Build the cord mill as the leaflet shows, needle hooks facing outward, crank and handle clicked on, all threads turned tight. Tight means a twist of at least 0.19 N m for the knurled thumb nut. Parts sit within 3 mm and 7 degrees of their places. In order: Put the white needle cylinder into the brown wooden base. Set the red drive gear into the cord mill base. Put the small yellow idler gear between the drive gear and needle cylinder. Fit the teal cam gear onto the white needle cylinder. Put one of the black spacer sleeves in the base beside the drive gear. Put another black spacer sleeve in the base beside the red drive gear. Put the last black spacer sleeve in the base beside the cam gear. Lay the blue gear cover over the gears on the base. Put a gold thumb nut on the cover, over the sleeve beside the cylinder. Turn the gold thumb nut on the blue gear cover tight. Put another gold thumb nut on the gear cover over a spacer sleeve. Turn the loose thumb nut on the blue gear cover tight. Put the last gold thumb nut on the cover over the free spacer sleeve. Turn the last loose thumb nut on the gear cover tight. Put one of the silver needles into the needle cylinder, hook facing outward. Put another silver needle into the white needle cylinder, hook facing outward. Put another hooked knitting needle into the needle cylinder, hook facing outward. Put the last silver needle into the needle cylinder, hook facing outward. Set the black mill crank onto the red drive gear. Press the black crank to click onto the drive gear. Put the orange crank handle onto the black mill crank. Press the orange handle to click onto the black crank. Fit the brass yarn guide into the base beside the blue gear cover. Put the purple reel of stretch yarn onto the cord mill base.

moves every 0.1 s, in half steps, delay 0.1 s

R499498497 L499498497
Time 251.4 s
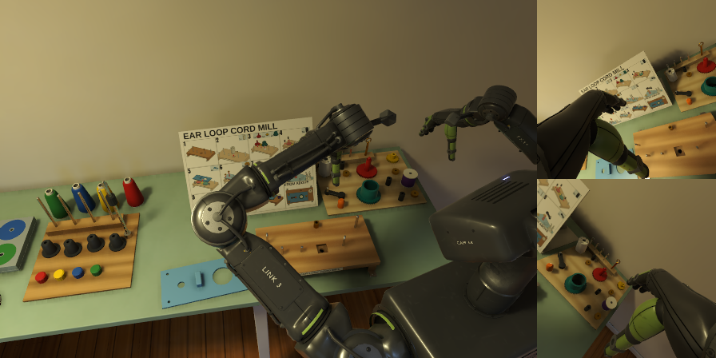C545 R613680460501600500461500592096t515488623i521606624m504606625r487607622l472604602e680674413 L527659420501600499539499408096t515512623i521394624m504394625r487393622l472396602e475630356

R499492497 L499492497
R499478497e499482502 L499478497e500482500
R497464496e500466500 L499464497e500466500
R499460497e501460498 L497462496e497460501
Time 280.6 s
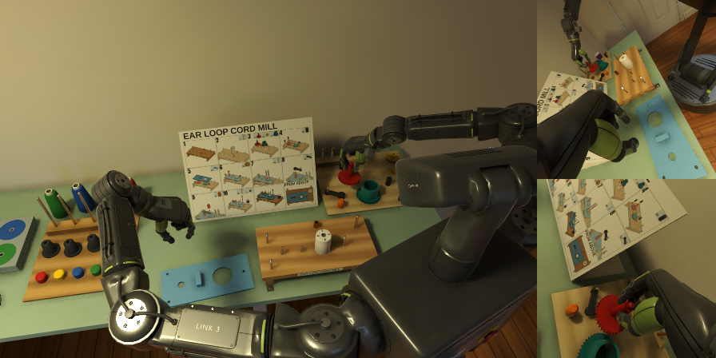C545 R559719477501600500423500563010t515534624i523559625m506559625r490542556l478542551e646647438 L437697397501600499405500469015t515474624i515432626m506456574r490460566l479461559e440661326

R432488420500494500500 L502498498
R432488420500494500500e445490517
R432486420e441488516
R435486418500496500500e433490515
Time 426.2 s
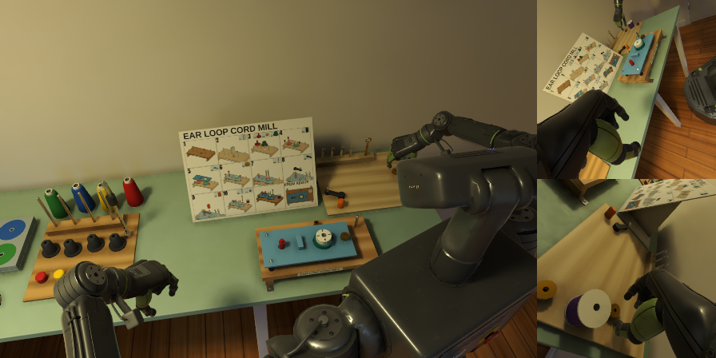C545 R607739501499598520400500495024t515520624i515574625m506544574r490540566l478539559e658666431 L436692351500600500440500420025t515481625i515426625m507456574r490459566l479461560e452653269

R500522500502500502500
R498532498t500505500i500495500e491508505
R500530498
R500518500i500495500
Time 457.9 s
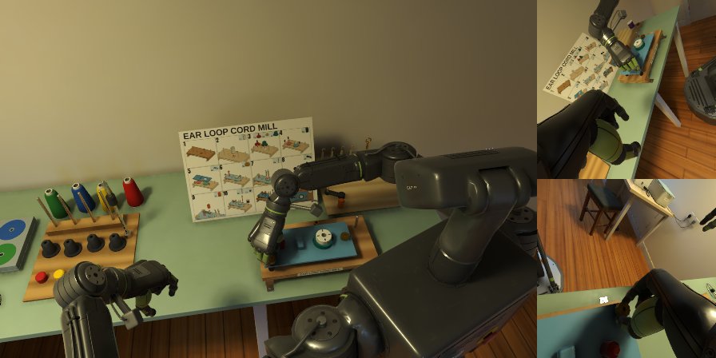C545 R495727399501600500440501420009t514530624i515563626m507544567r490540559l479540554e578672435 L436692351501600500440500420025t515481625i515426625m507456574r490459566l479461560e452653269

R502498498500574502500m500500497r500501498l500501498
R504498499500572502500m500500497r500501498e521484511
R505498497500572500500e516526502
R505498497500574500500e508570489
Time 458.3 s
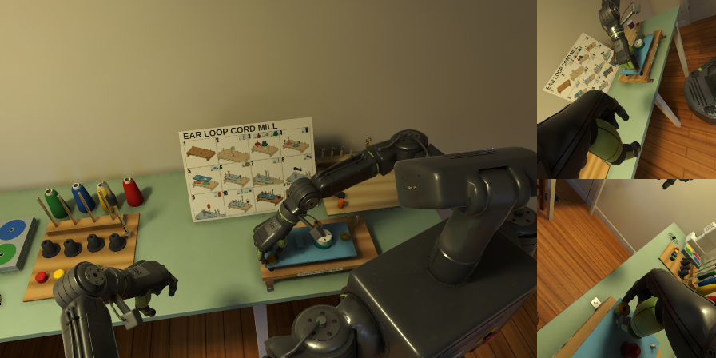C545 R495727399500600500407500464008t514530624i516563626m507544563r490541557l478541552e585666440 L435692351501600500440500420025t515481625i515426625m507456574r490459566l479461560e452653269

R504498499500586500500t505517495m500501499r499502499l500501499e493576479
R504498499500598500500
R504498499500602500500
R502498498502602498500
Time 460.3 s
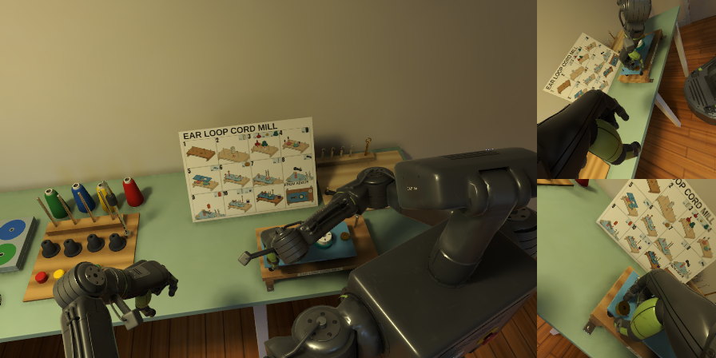C545 R495726399500600500469500595018t515524624i515571625m507544568r490541559l478540554e564681422 L436692351501600500440500420025t515481625i515426625m507456574r490459566l479461560e452653269

Ri500499500r500500503l500500502
R502494500500496500500r500500502l500500502
R504492501500474502500m500500502r500500502e514484518
R504490501500448502500r500500502e531476535
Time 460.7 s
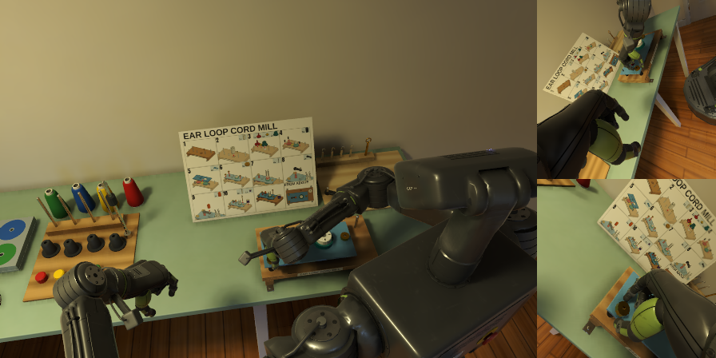C545 R495726399500600500466500594019t515523624i515570625m506544573r490541563l478540557e564681422 L435692351501600500440500420025t515481625i515426625m507456574r490459566l479461560e452653269

R504488501500424500500r500500502l501500502e550472547
R502486500500406500500e562470551
R502490498498398500500r500499501e568474548
R502494498498396500500e563476539
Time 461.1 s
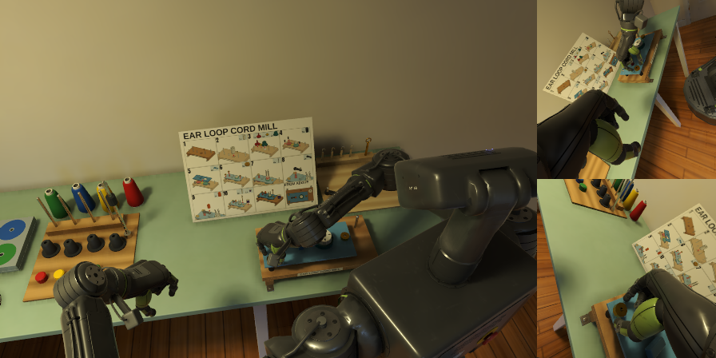C545 R495724399500600500419500558019t515523624i515570625m506543574r490541566l479539559e574675432 L436692351501600500439500420025t515481625i515426625m507456574r490459566l479461560e452653269

R502496498500402502500
R502498500500406502500e537462523
R502498500498414500500
R500496502498422502500
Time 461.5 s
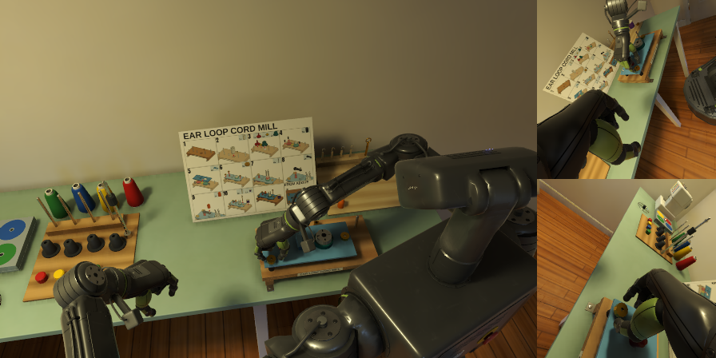C545 R495724399501600501400501490019t515523624i515570625m506543574r490540566l479539559e585669439 L436692351501600500440500420025t515481625i515426625m507456574r490459566l479461560e452653269

R500496500498426502500
R502496500500426502500
R502498498500422500500
R502500498500418500500e459516478
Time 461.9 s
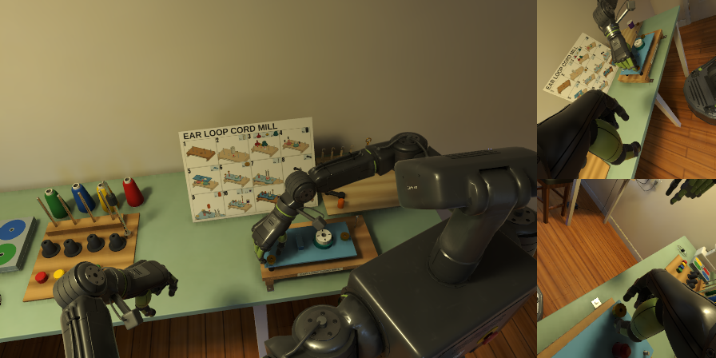C545 R495724399501600500421501439019t515523624i515570625m506543574r490540566l479539559e585668439 L435692351501600500440500420025t515481625i515426625m507456574r490459566l479461560e452653269

R502500498500410500500
R502498498500400502500
R503504496500396502500
R502508498500400500500t500505500i499495500e409494431
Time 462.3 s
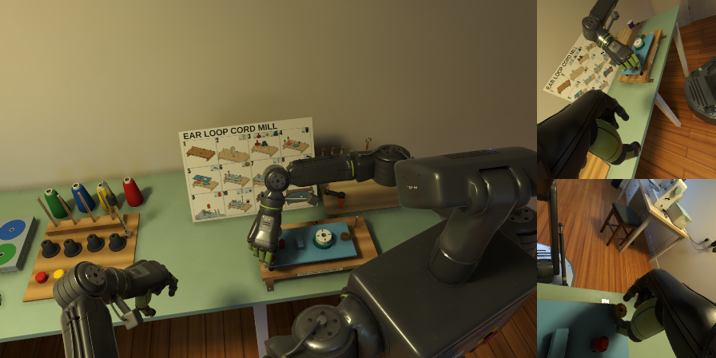C545 R495724399500600500478500403019t515523624i515570625m506543574r490540566l479539559e573672432 L435692351501600500440500420025t515481625i515426625m507456574r490459566l479461560e452653269

R502510498502416500500e418486434
R502508500502438500500t500505500i500495500e441486445
R504504501502468500500t500499500i500494500
Rt500499500i501495500
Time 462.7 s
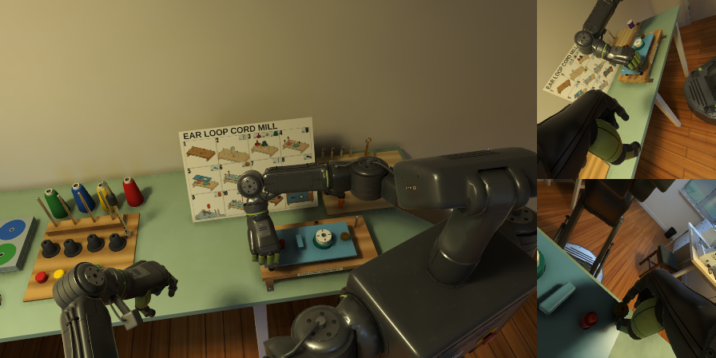C545 R495726399501600500532499405012t515527624i515565625m506543574r490540566l479539559e557670420 L435692351501600500440500420025t515481625i515426625m507456574r490460566l479461560e452653269

Ri500494500
Rt500503499i500497499
R502500500500500500500t501510498i501491497m500500498r500500499l500500499
R502500500500508500500t502516496i503485495m500500497r500500497l500500497
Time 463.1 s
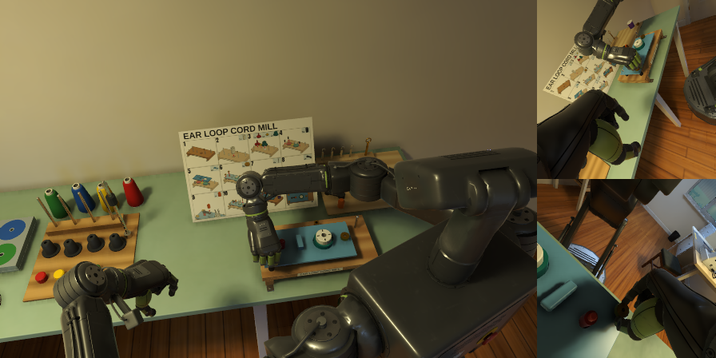C545 R495726399500600500533500406011t515527624i515562626m506544574r490540566l479539559e556670419 L436692351500600500439500420025t515481625i515426625m507456574r490459566l479461560e452653269

R504498501500530500500t502517496i503483494l501500497
R504498501500556500500t501517495i503483494m500500497r500500497
R504498503500582500500t502517495m500500497r500500497l501501498
R504498503500598500500m500500497l500500498e586508563
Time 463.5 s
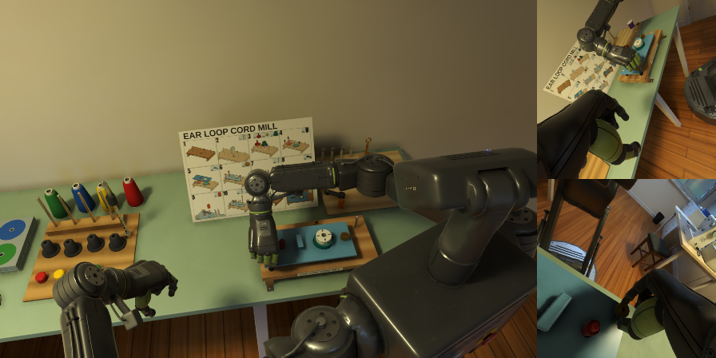C545 R495727399501600500505500400009t514529624i516561625m506544571r490540562l479540556e561672424 L435692351501600500440500420025t515481625i515426625m507456574r490459566l479461560e452653269

R504498501500604502500m500500497r500500497l500500498
R504498501500602502500t504516496m500500497r500501497l500500498
R504498501500590502500e556472534
R504498501500580500500m500500497r500501498l500501498
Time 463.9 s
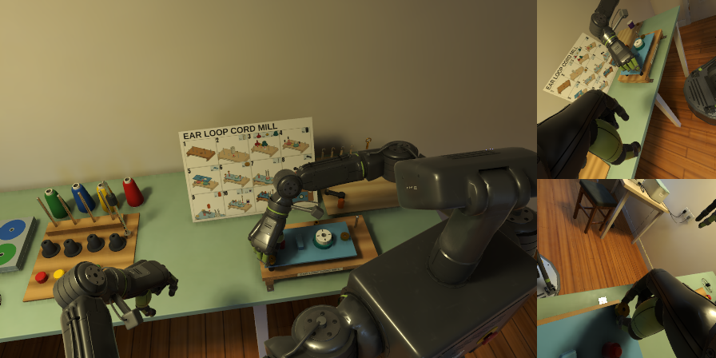C545 R495727399500600500436500423009t513530624i516562626m506544567r490540559l479540554e579672436 L436692351501600500440500420025t515481625i515426625m507456574r490459566l479461560e452653269

R504498499500576500500
R506498497500572500500m500500497r500501498l500501498e517490508
R506498499500572500500e512524502
R506498499500576500500
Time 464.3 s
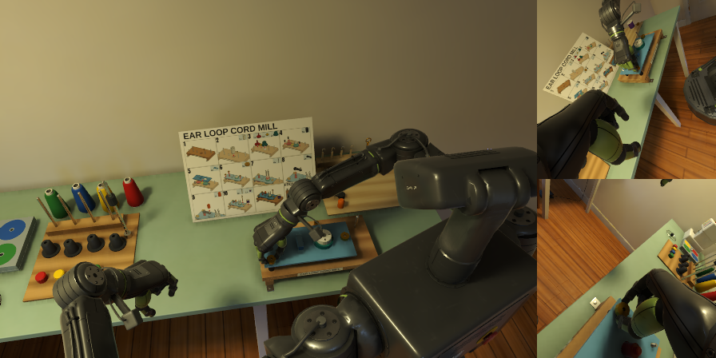C545 R495727399501600500405501468008t513530624i516562626m506544564r490541557l478541552e585666440 L435692351501600500440500420025t515481625i515426625m507456574r490459566l479461560e452653269

R504498499500582502500t505515496m500501499r500501499
R505498497500588502500
R505498497500596500500
R503500496500602500500
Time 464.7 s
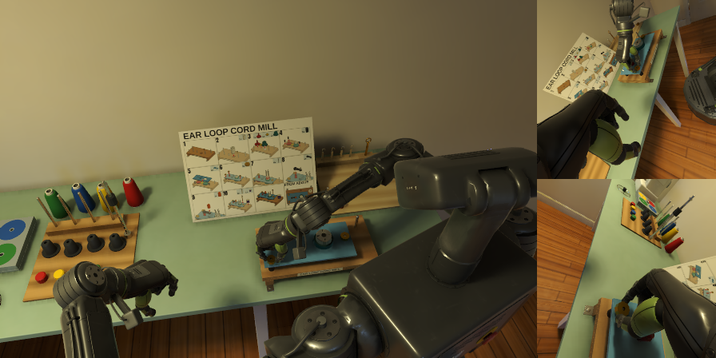C545 R495727400500600499404500529009t515531624i516563626m506545563r490542556l478541551e584672438 L436692351501600500439500420025t515481625i515426625m507456574r490459566l479461560e452653269

R503498496500604500500e422524449
R503498496500600498500
R503498494502586498500
R503498494502566498500
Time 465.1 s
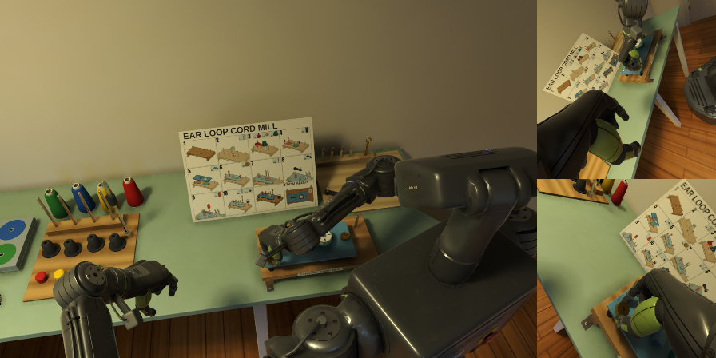C545 R495726400500600499448501586009t515530624i516563626m506545562r490542556l478541551e570678429 L436692351501600500439500420025t515481625i515426625m507456574r490459566l479461560e452653269

R503498496500536500500
R503498496500512500500
hold
hold
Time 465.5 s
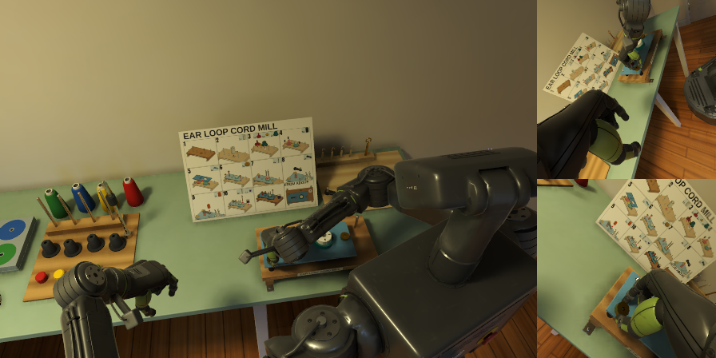C545 R495726400500600500469500595009t515530624i516563626m506545562r490542556l478541551e564681423 L436692351501600500439500420025t515481625i515426625m507456574r490459566l479461560e452653269

R503498496t502510497i501487496
Rt500503499i500496499
Rt500499500i500501500
Rt500497500i501503500
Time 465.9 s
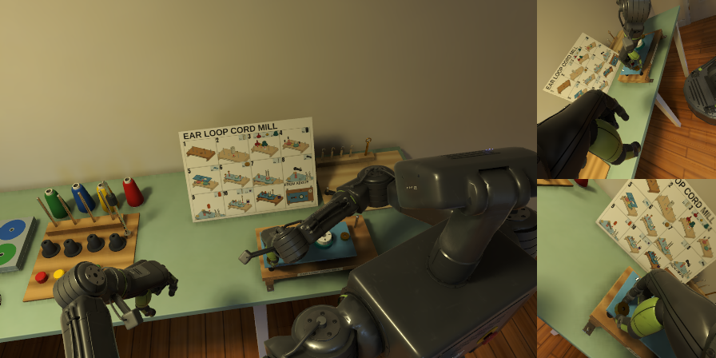C545 R495726400500600500469500595010t515529624i515564626m506545562r490542556l478541551e564681423 L435692351501600500439500420025t515481625i515426625m507456574r490459566l479461560e452653269

Rt500495500i500505500m500500501
Rt500494500i500506499m500499505r500498503l501498503
Rt500496500m500498507r500498506l501498505
Ri500502500m500498508l500499504
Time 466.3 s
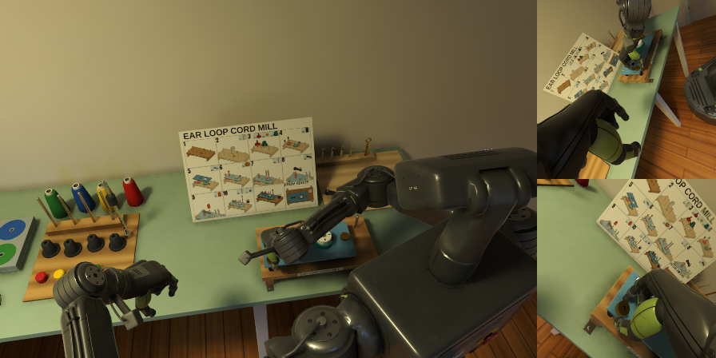C545 R495726399500600500469500595018t515524624i516570625m506544565r490541557l479540552e564681423 L435692351501600500440500420025t515481625i515426625m507456574r490459566l479461560e452653269

Rm500500506l500500502
R502496500i500499500m500501504r500500502l500500502
R502494500500494500500m500500502r500500502
R502492498500470500500m500500502e514482518
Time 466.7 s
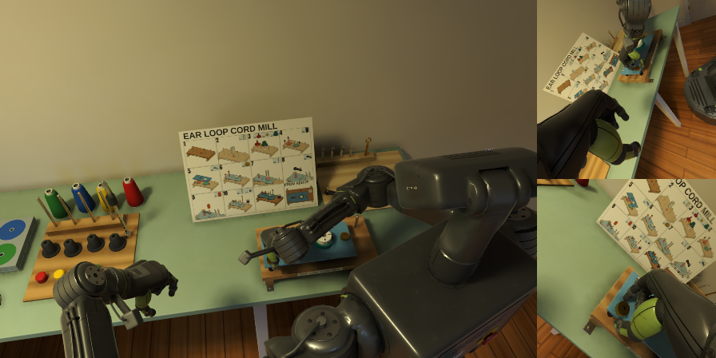C545 R495726399500600500469500595019t515523624i516571625m506544573r490540562l478539556e564681423 L435692351501600500440500420025t515481625i515426625m507456574r490459566l479461560e452653269

R502490498500442500500r500500502l500500502e533474537
R504486501500414500500r500500502e557470552
R504488501500396500500e569470554
R502490500500388502500r500500502l501500501e576470551
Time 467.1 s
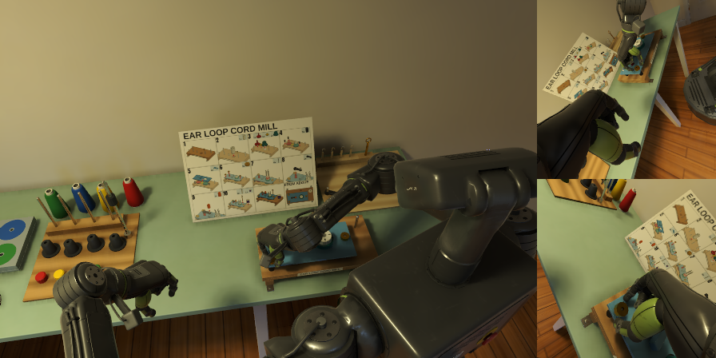C545 R495724399501600500427501569019t515523624i516570625m506543574r490540565l478539558e571676430 L436692351501600500439500420025t515481625i515426625m507456574r490459566l479461560e452653269

R502494498498390502500e565472539
R502496498498402502500e546460529
R500496500500414502500
R500496500500420502500
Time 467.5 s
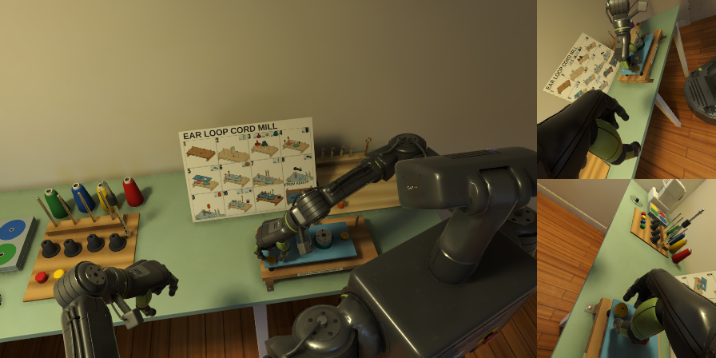C545 R495724399501600500400501499019t515523624i516570625m506543574r490540566l479539559e584669439 L436692351501600500439500420025t515481625i515426625m507456574r490459566l479461560e452653269

R502498500498424500500
R502498502500428500500
R500498500500426502500
R502502498500420502500e469544479
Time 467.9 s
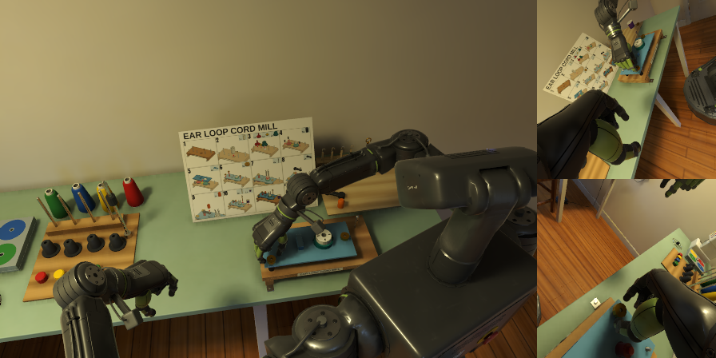C545 R495724399501600500415501447019t515523624i516570625m506543574r490540566l479539559e585666439 L435692351501600500440500420025t515481625i515426625m507456574r490459566l479461560e452653269

R502506498500414502500t500501500i499500500e452562465
R503510496498418500500t500505500i499496500
R503510496500426500500
R502506498500448502500t500504500i500495500
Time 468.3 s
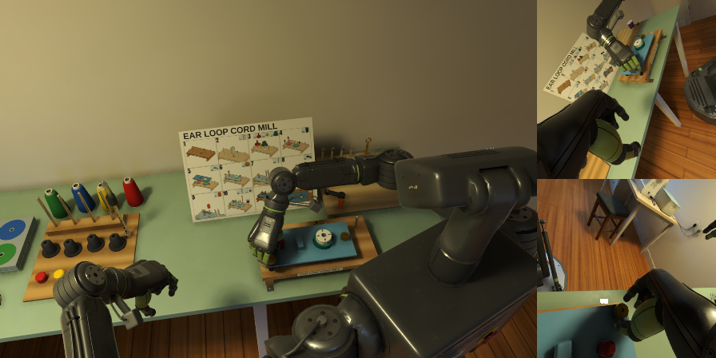C545 R495726399501600499460500408015t515526624i515569625m506543574r490540566l479539559e576676433 L435692351501600500440500420025t515481625i515426625m507456574r490459566l479461560e452653269

R504502501500476500500t500501500i501495500
R504500501t500499500i501495500
R502498500502500500500i500495500
Rt500501500i500499500
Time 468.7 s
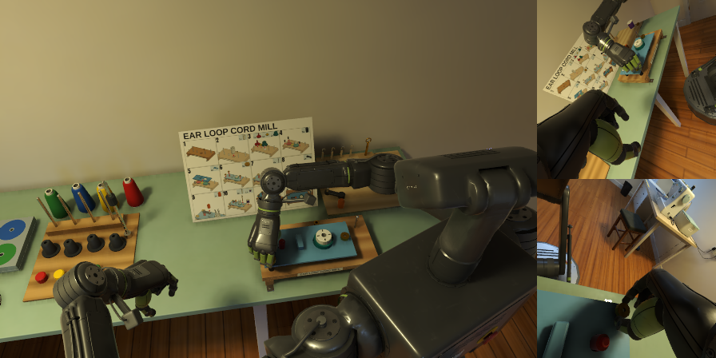C545 R495727399501600499477499403012t515526624i516564626m506543574r490540566l479539559e571677430 L436692351501600500440500420025t515481625i515426625m507456574r490459566l479461560e452653269

Rt500508498i500494498m500500499r500500499
R502498500500518500500t501513497i502489496m500500497r500500497l500500497
R504498501500544500500t500510497i501492497
R504498501500566500500t500510498i501492498m500500497r500500497
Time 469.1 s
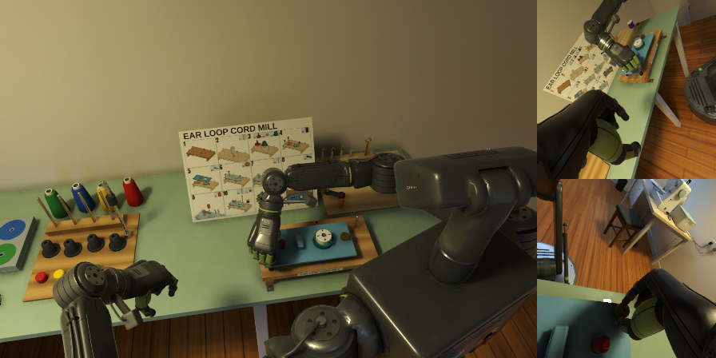C545 R495727399501600500468500405010t515528624i516562625m507543572r490540565l479539558e572677430 L435692351501600500440500420025t515481625i515426625m507456574r490459566l479461560e452653269

R504498501500580500500t502510498i501491498m500500497r500500497l501501498e556492532
R502498500502586502500t503512497i502488496m500500497l501501498
R502498500500582502500t503512497i502486496m500500497r500500497l501501498
R504498499498578500500t503514496i502485495m500500497r500500497l500500498e525510508
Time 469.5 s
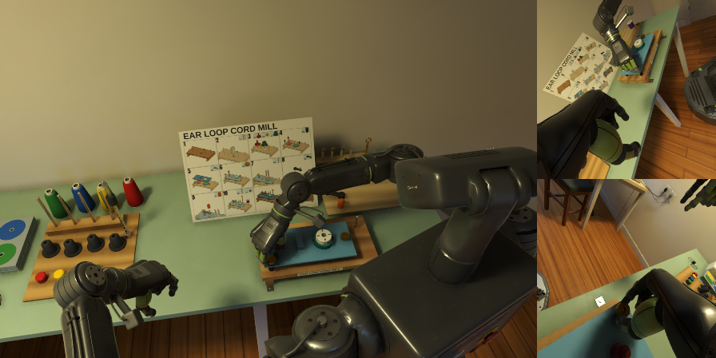C545 R495727399500600500421500439009t514529624i516563625m507544569r491540561l479540555e583675437 L436692351501600500440500420025t515481625i515426625m507456574r490459566l479461560e452653269

R504498499500578498500t503516495i502484494m500500497l500500498e515548492
R504500499500586500500t504515496i503483494m500500497r499501497l500500498e502558482
R504498499500594500500m500500497
R504498499500600500500i503484495l500501499
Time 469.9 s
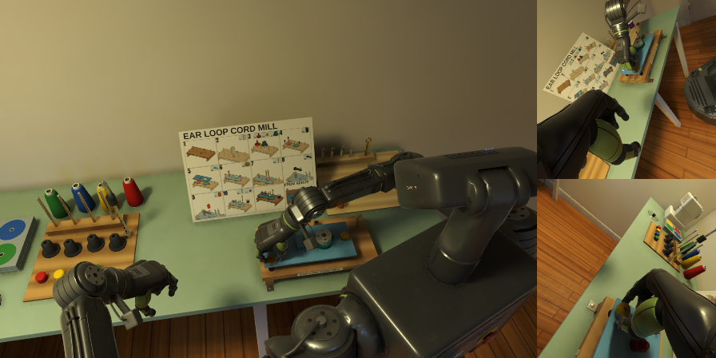C545 R495727399500600500400500495008t514530624i516563625m507544565r490540558l479540552e588682436 L435692351501600500439500420025t515481625i515426625m507456574r490459566l479461560e452653269

R504498499500608498500
R505498497500612498500m500501499r500501499l500501499
R505500497500614498500e414500450
R505498497500602498500e415464460
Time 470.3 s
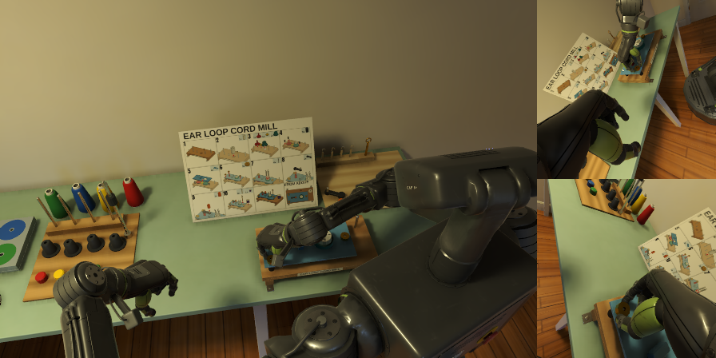C545 R495727399499600499426500568008t514531624i516563625m507544563r490541557l478541551e578689429 L435692351501600500439500420025t515481625i515426625m507456574r490460566l479461560e452653269

R505498497502582498500t504514496i502482494r500501499e426450467
R505498497502552498500e451462477
hold
hold
